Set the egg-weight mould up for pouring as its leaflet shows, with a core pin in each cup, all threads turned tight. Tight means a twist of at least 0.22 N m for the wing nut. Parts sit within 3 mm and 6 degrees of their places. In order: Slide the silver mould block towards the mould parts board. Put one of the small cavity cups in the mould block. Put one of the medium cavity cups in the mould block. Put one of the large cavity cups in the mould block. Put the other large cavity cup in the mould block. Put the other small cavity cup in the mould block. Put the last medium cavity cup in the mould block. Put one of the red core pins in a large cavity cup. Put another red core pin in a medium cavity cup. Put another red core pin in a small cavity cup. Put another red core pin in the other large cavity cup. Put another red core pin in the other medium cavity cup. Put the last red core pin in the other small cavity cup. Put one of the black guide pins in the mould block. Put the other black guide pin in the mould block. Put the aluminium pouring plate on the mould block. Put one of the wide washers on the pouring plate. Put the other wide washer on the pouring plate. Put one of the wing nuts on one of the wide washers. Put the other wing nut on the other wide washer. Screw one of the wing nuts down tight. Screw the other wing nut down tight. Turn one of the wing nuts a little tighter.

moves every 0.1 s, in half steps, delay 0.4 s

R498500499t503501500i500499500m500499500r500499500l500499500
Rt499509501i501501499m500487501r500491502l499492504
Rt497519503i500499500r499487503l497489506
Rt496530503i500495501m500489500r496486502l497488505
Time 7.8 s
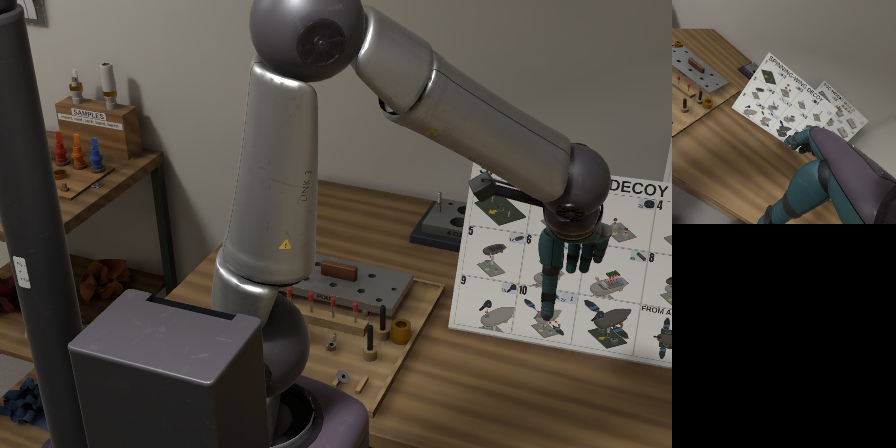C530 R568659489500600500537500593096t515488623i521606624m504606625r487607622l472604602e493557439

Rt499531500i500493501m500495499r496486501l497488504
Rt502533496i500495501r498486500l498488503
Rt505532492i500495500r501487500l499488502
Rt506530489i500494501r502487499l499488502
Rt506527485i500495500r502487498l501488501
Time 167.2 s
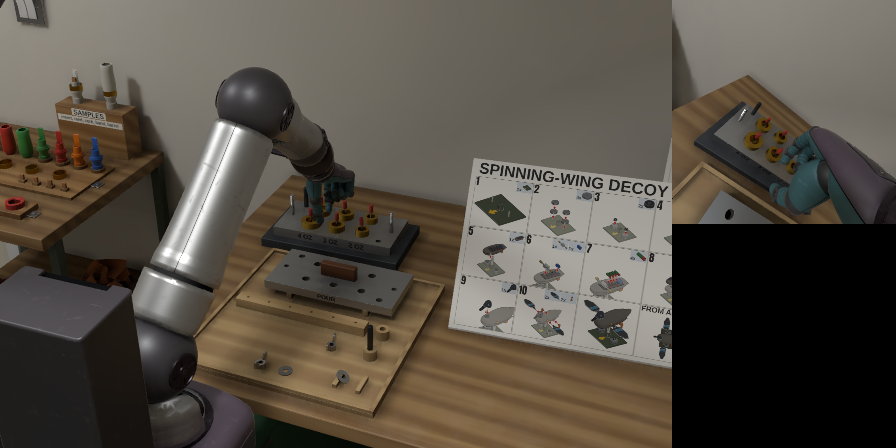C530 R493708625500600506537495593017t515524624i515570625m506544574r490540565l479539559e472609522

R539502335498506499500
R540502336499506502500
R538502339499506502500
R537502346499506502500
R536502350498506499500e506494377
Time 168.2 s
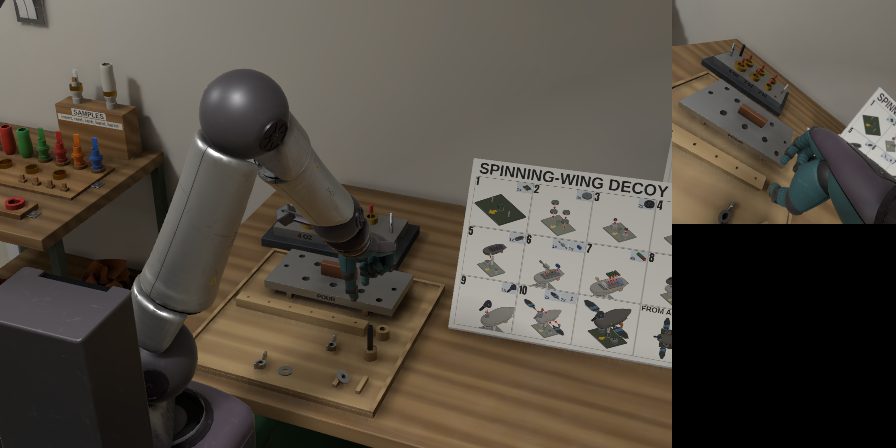C530 R508709562501600504543496590017t515524624i515570625m506544574r490540566l479539559e474595477

hold
hold
hold
hold
hold
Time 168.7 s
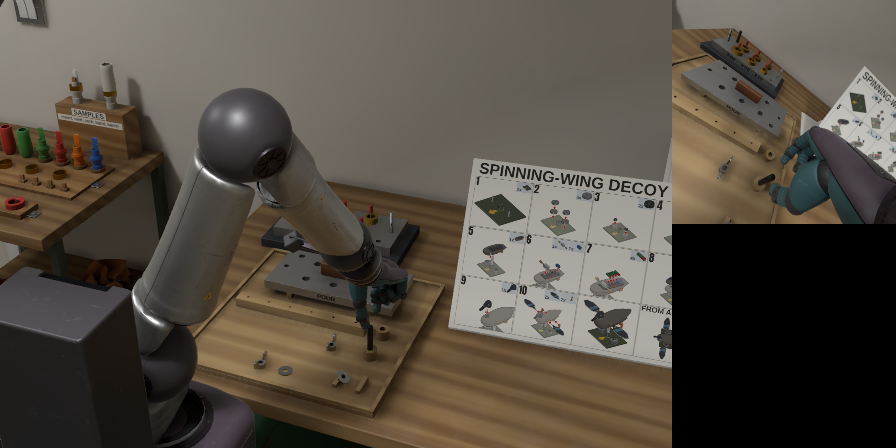C530 R512711548502600504545496589017t515524624i515570625m506544574r490540566l479539559e475596467

R500500500
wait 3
R498514499t500504500i500495500
R497530497
R497540497t500504500i500495500
R497538497t500504500i500495500
R498526499i501495500
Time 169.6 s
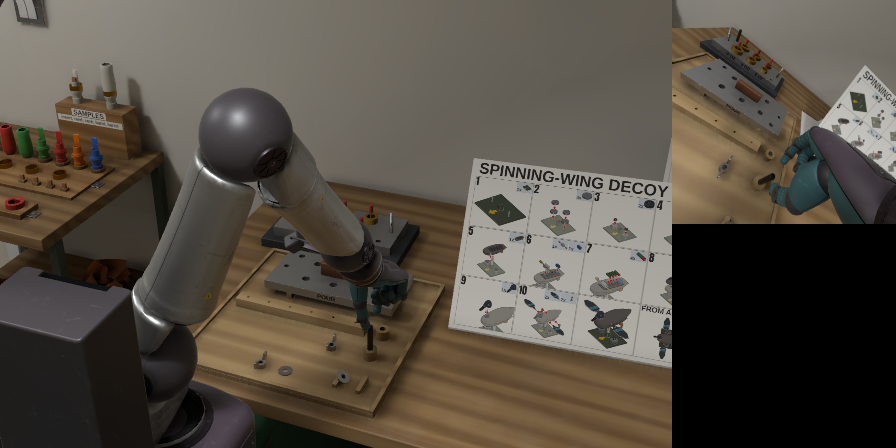C530 R512712548502600504545496589017t515525624i515570625m506544574r490540566l479539559e475596467

R498514499t500503500i501495500
R498504499500502500500t500503500i501495500
Rt500504500i500495500
Rt500504500i500495500
Rt499504500i500495500
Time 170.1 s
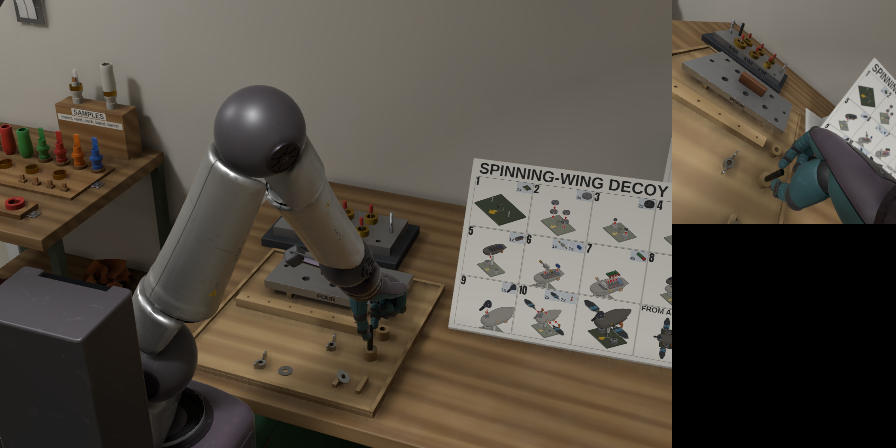C530 R512718548502600504545496589007t515531624i516561626m506544574r490540566l479539559e478597472

Rt500501500i501497499
Rt500505498i501493497m500500499r500500499l500500499
Rt501510497i502490496m500500497r500500497l500500497
Rl501500497
Rt502511497m500500497r500500497
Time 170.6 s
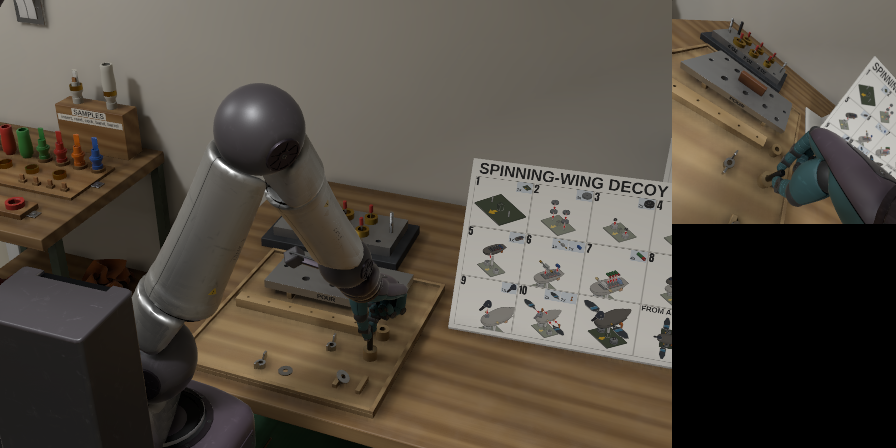C530 R512718548502600504546496589001t515534625i516556626m506544574r490540566l479539559e478597473

R500496500m500500497r500500497l501501498
R500474500i501490497m500500497l500500498
R501452508m500500497r500500497l500500498
R503438544t501509497m500500497l500500498
R505440585m500500497r500501497l500501498
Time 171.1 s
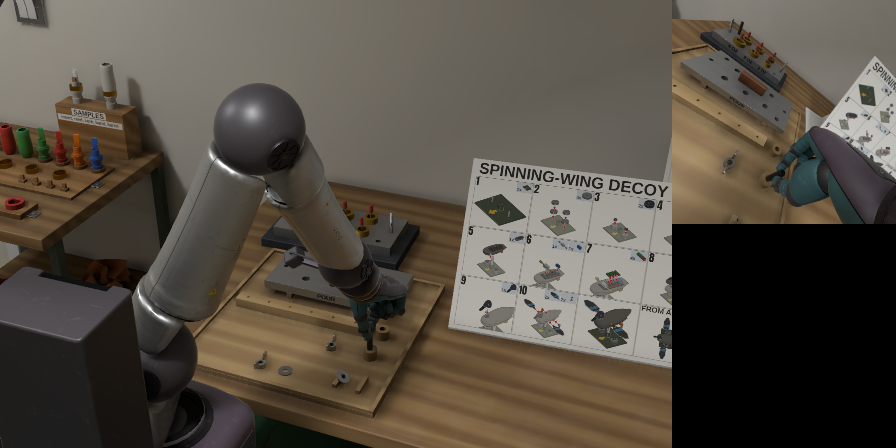C530 R512718548502600504546496589000t515535624i517555625m506544570r490540562l479539556e478597473

R509456624
R509474645t502510497m500500497r499501498l500501498
R510486657
R511490662
R511492665501498498500m500501499r500501499l500501499
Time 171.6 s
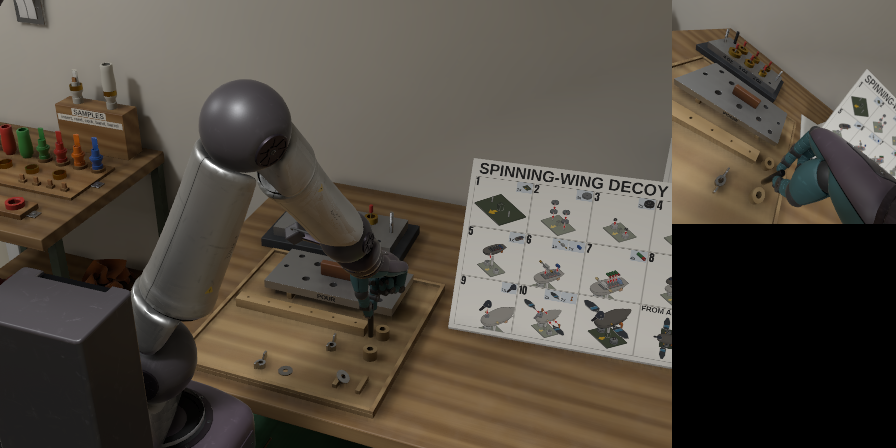C530 R512710555502600504546496589000t515535624i516555626m507544566r491541558l479540553e475595472

R510492667
R510494667e521552616
R510494667e522560612
R511494665
R512494661
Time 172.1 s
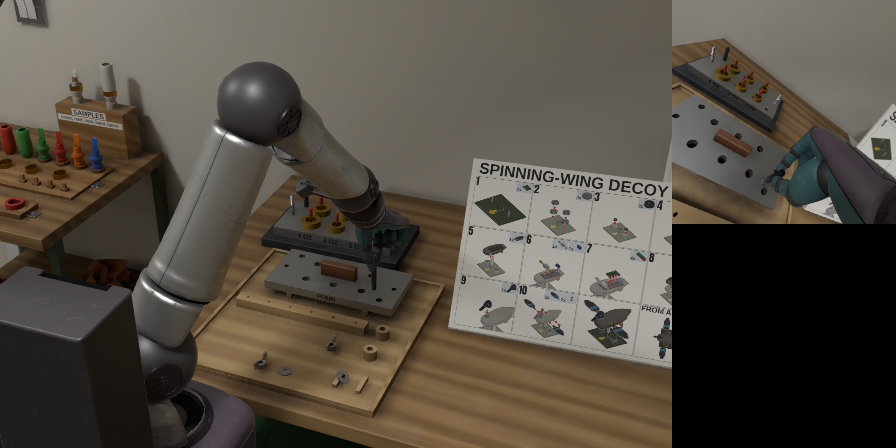C530 R515707586501600503545497589000t515535624i516555626m507545563r490542556l478541551e477598495

R508502637
R506512606
R503514565
R502510533
hold
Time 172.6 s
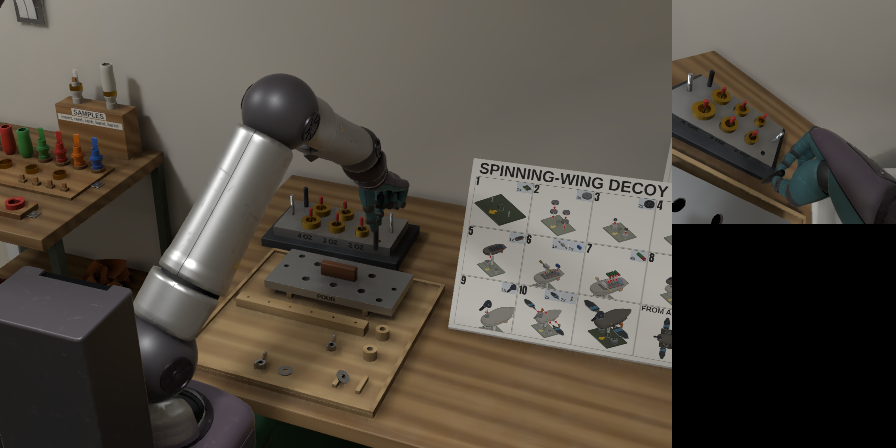C530 R517706619501600503545497589000t515535624i516555626m507545563r490542556l478542551e481610517

hold
hold
hold
R504498498499500502500
R507498501499500504500
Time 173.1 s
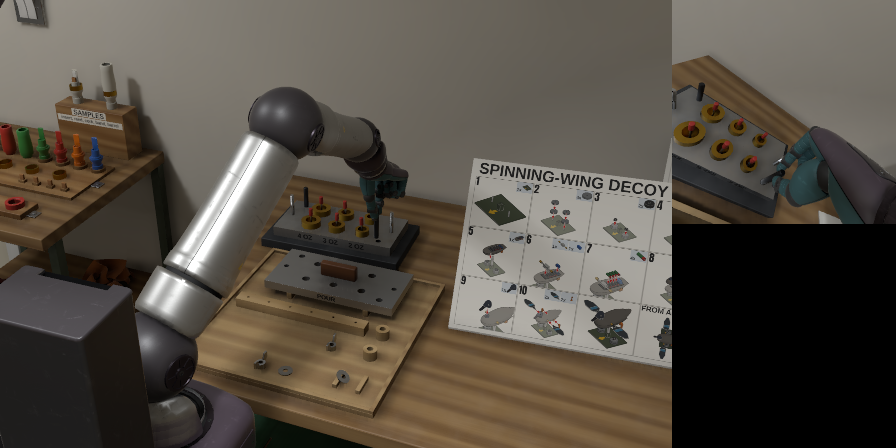C530 R518708630502600504545496589000t515535624i516555626m507545563r490542556l478542551e482618527

R509500502498500506500
R506502499
R503504500
R500508497
R500512497
R500514497
R500514497
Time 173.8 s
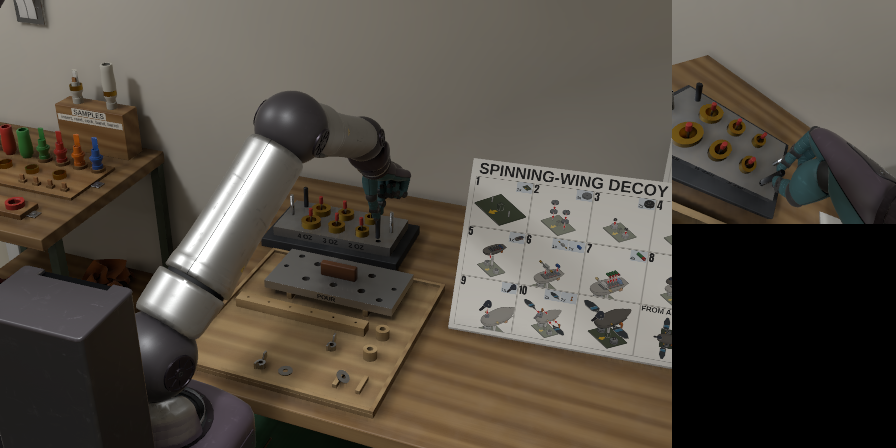C530 R519709631499600503545498589000t515535624i516555626m507545563r490542556l478542551e484620527

R500514497
R498514499
R498514499
R498514499
R500514497
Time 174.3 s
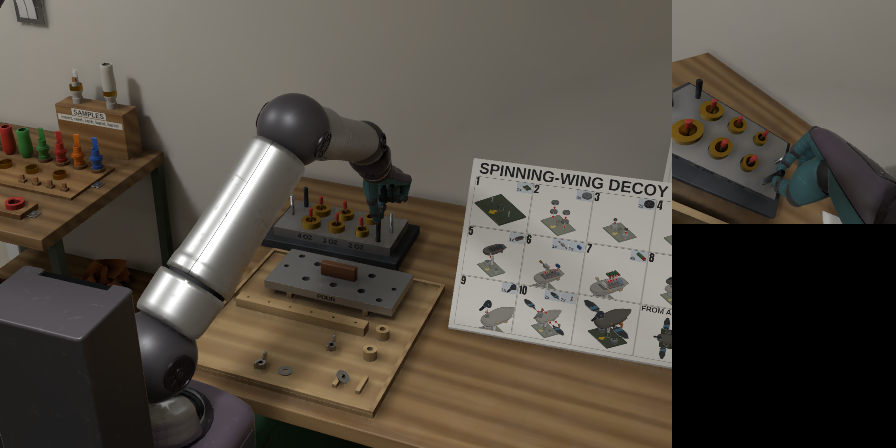C530 R519711631499600502545498589000t515535624i516555626m507545563r490542556l478542551e484621528

R500512497
hold
hold
hold
Ri502491496r500501500
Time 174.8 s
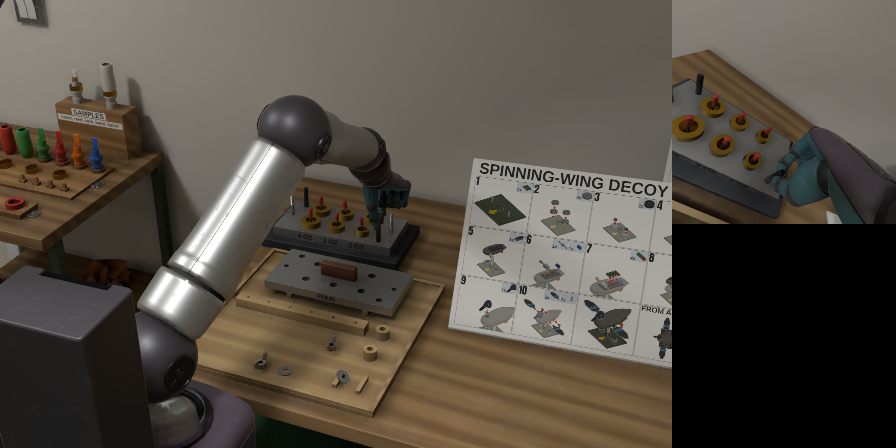C530 R519714631499600502545498589000t515535624i516555626m507545563r490542556l478542551e485622529

Rt501505499i501496499
R500496497t500499500i500501500r500499500
Rt500497500i499502500r500499500
R501492498t500495500i499504500
R501476498t500490500i498512500m500499503r500499502l500499502
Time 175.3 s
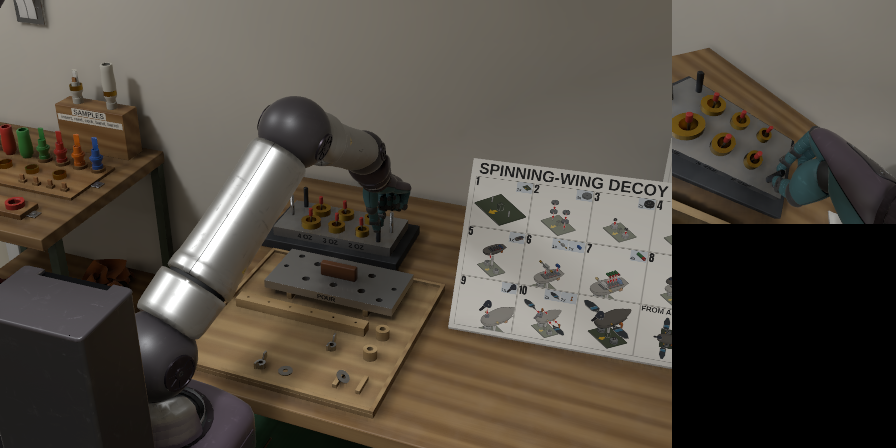C530 R519715631499600503545498589000t515535624i516555626m507545563r490542556l478542551e485622529

R500460500t500493500i499511500m500500504r500499503l500499503
R498446499t500497500i500507499m500499508r500499507l501498506
R498442499m500500505l500500504
R500456497t500501500m499501504r500500504l500500502
R500474497m500500502r500500502l500500502
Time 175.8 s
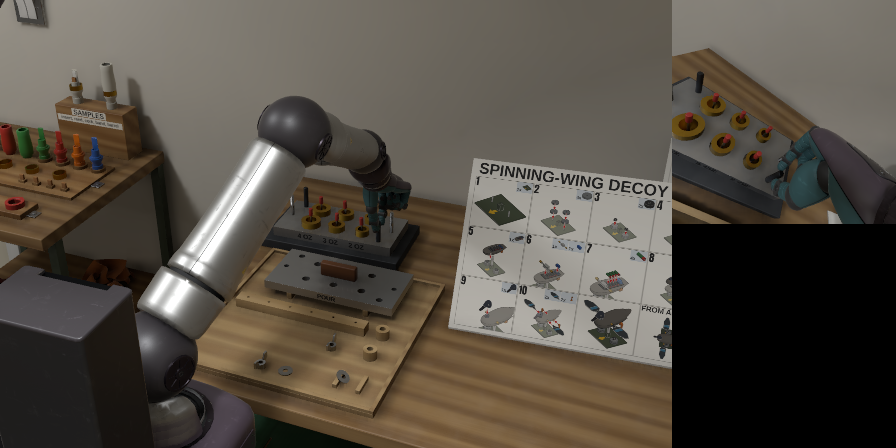C530 R519714631499600502545498589009t515529624i515561626m507545563r490541557l478541551e485622529

Rm500500502r500500502
Rm500500502r500500502
Rm500500502l500500501
hold
hold
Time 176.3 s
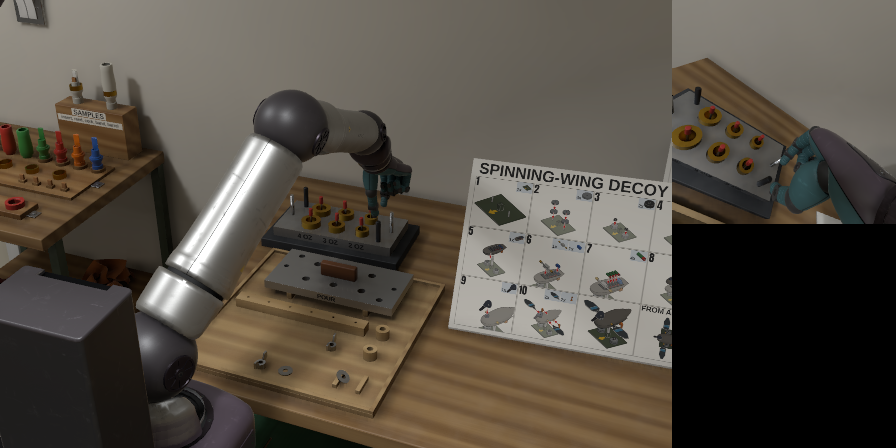C530 R519706631499600503545498589015t515526624i515568625m506545571r490540564l478540557e484619526

Rt500496501i500505502m499500505
Rt500485502i501514502m499504523
Rt500473501i503527501m498527544l501499501
Rt500470498i506530498m498551544
Rt500476497i506521497m500550526
Ri505510497m503535506
Rm502517500
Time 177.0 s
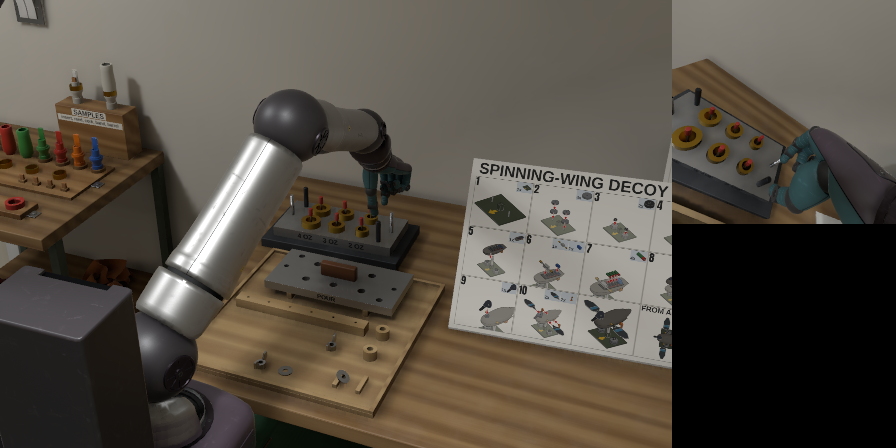C530 R519705631499600503545498589023t515521626i516574627m506544582r490540566l478540559e484619526

hold
hold
hold
hold
hold
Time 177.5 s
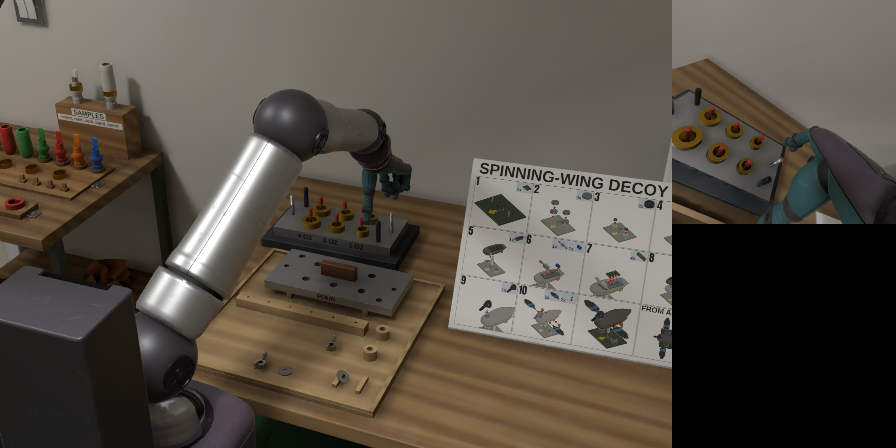C530 R519705631499600502545498589096t515488623i523602625m506603625r490540566l479539560e484619526

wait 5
R486502476t500512502i501496500m500494500
R471506450498498499500t500517502i501491500m500489500
R449512414498496499500t500515501m500489500
R431516386498494499500t500511500i500496498m500489500
R420522368498492499500t500511500i500493499m500489500
R415524364497492500500t500513500i500490500m500488500
R428530383496494499500t500512500i500489500m500488500
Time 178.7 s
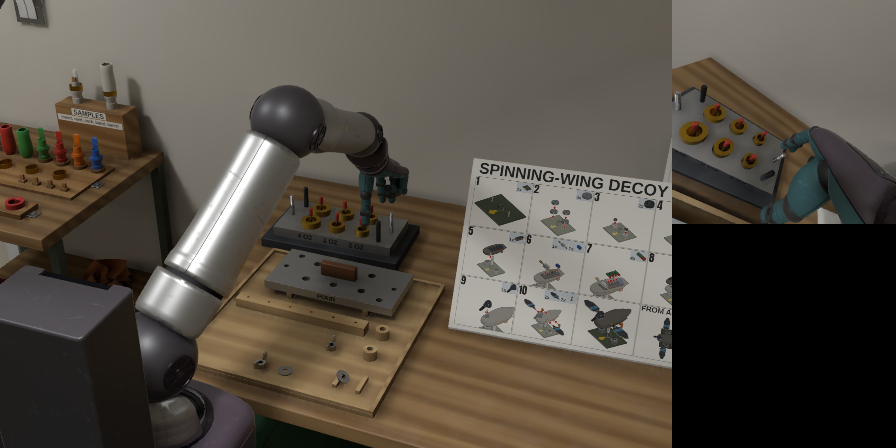C530 R517706627499600502545498589080t515501625i524593627m506597626r490540566l479539560e483617525

R445532410i500489500m500488500
R466526443497498500500t500502500i500490500m500494500
R483516470t500502500i500495500m500495500
R495506488t500501499m500498499
Rt500507499i500497500m500495499r500500498l500500498
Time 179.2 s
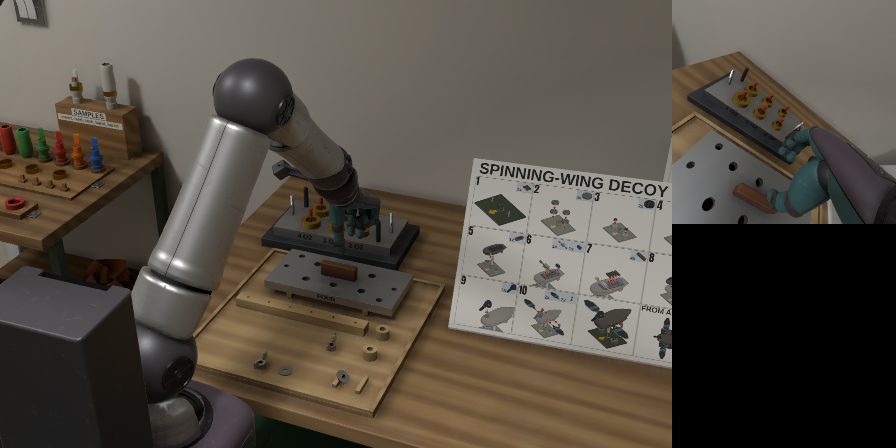C530 R502711603500600501540499591047t515518625i524581626m506579626r490540566l479539560e473603512

Rt500501500i500499500m500499500r499500500l500501500
Rr500500501l500500501
Rl500500501
hold
Rt500499500
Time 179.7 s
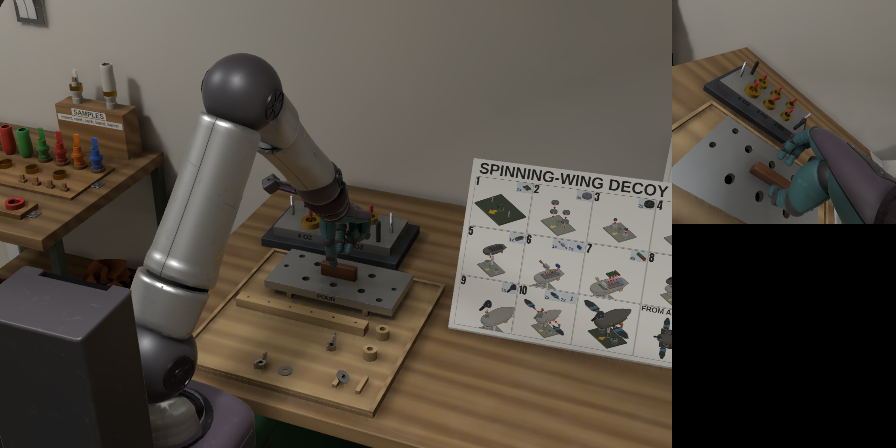C530 R499713598500600500540500592033t515524624i524572626m506571625r490540565l479539559e470601511

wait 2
R500518497500498500500t500505500i500494500m500495500
R500538497
R500552497t500505500i500494500m500495500
R498550499t500505500i500494500m500495500
R498534499t500504500i500494500m500495500
Rt500504500i500493500m500495500
Rt500504500i500493500m500495500
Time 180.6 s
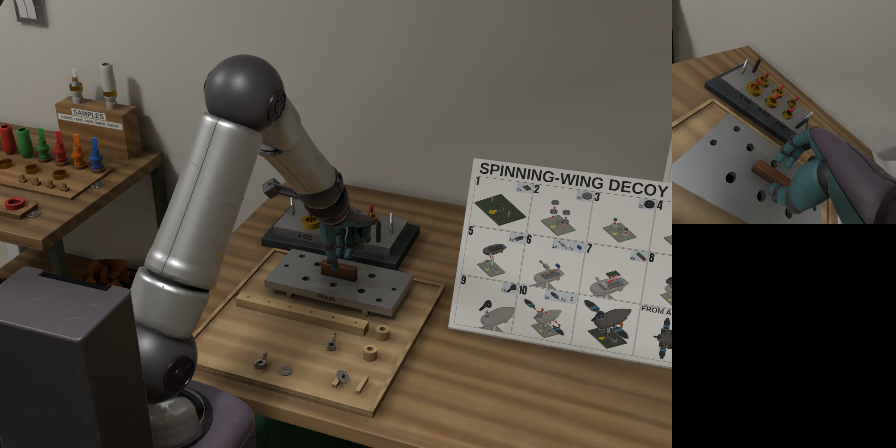C530 R499717598500600500539500592027t515526624i524567626m506568625r490540566l479539560e471602512

Rt500505500i500493500m500495500
Rt500505500i500498499m500495500
Rt500500499m500494500
Rt500507498i499493498m500497498r500500499
Rt502517494i498488497m500493496r500500497l500500498
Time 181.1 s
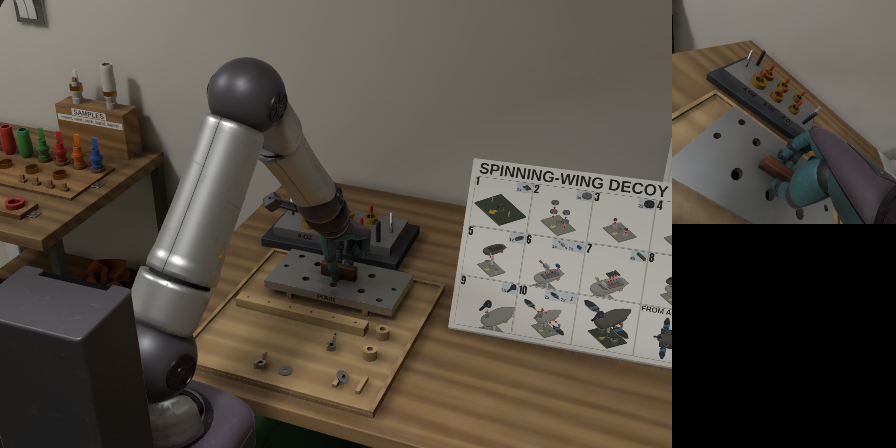C530 R499722599500600500539500592013t515532625i524559626m506560626r490540566l479539560e471604517

Rt503527490i497484495m500489494l501500497
Rt503529488i496485494m499489494r500500497
Ri496485494m499489494r500500497l501501497
hold
Rr500500497l500500498
